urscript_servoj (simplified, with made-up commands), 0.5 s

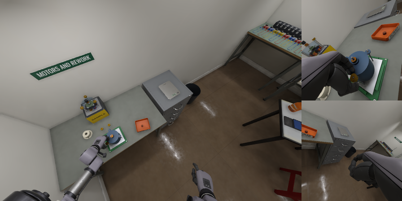R joints -44 -8 134 -2 -53 -7, 231 -251 246, 0 -1 -100, 100 0 0, 0, tips 32 78 94, 26 110 121, 5 41 64, -11 37 59, -27 36 54. L joints -37 18 96 -8 -26 38, 236 397 105, -1 -2 -100, -96 -28 1, 31, tips 15 -24 124, 23 -70 125, 5 -70 125, -11 -40 66, -27 -37 59. Torso joints 702. Base. Camera 223 21 1019, 47 15 -87, 31 -95 0
right: servoj([-0.7653, -0.1322, 2.3339, -0.0308, -0.9248, -0.1176])
right: rq_move(255)
right: set_thumb([0.032, 0.078, 0.094])
right: set_index([0.026, 0.110, 0.121])
right: set_middle([0.005, 0.041, 0.064])
right: set_ring([-0.011, 0.037, 0.059])
right: set_little([-0.027, 0.036, 0.054])
left: servoj([-0.6420, 0.3129, 1.6711, -0.1328, -0.4473, 0.6598])
left: rq_move(173)
left: set_thumb([0.015, -0.024, 0.124])
left: set_index([0.023, -0.070, 0.125])
left: set_middle([0.005, -0.070, 0.125])
left: set_ring([-0.011, -0.040, 0.066])
left: set_little([-0.027, -0.037, 0.059])
set_torso([0.702])
set_base([0.000, 0.000, 0.0000])

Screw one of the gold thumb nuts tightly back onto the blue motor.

right: servoj([-0.7649, -0.1332, 2.3339, -0.0299, -0.9252, -0.1187])
right: set_index([0.027, 0.110, 0.121])
right: set_middle([0.005, 0.040, 0.064])
right: set_ring([-0.011, 0.038, 0.058])
left: servoj([-0.4707, 0.0909, 1.5887, -0.6330, -1.0507, 1.6490])
left: rq_move(172)
left: set_index([0.022, -0.070, 0.125])
left: set_middle([0.005, -0.071, 0.125])
left: set_ring([-0.012, -0.041, 0.065])
set_base([0.000, 0.000, 0.0001])
